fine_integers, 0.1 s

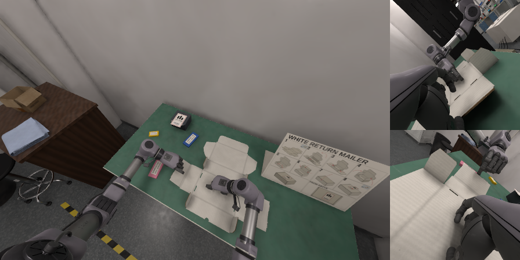R 417 -9 850, 1 0 -100, 0 100 0, 28, tips 15 16 108, 23 74 109, 5 43 74, -11 40 66, -27 38 59. L 414 224 905, 12 -43 -90, 6 90 -42, 28, tips 15 -17 108, 24 -77 110, 5 -43 74, -11 -40 66, -27 -37 60. Base. Camera 226 33 1649, 52 25 -81, 44 -90 0
41700,-874,85011,5,31362,-15,2801,1459,1586,10793,2344,7442,10873,500,4332,7402,-1130,4003,6587,-2705,3761,5926,41422,22371,90452,449,29349,-6564,2846,1532,-1662,10759,2366,-7703,10981,500,-4313,7448,-1128,-3986,6604,-2701,-3748,5976,0,0,0

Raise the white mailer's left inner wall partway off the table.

41401,-994,84324,17,31384,6,3096,1342,1566,10902,2343,8027,11167,500,4332,7411,-1132,4002,6595,-2706,3760,5934,41292,19754,91710,495,29086,-7717,2523,1605,-1998,10591,2376,-7716,10986,500,-4313,7491,-1137,-3969,6563,-2697,-3724,6002,-2,-6,-1
